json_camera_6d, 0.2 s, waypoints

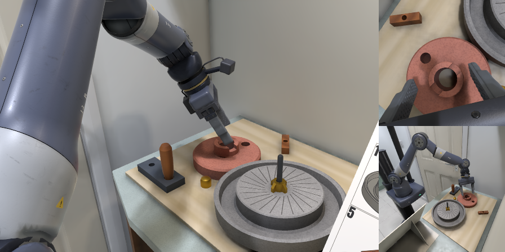R 82 8 829, 52 77 37, -4 45 -89, 78. Base. Camera 486, -7 -89 -45
{"arm": {"position": [0.082, 0.008, 0.829], "rotation": [0.851, -0.455, -0.262, -0.035, 0.449, -0.893], "gripper": 0.078}, "base": [0.000, 0.000, 0.000]}

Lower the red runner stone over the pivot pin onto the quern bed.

{"arm": {"position": [0.083, 0.012, 0.831], "rotation": [0.850, -0.456, -0.263, -0.034, 0.451, -0.892], "gripper": 0.078}, "base": [0.000, 0.000, 0.000]}
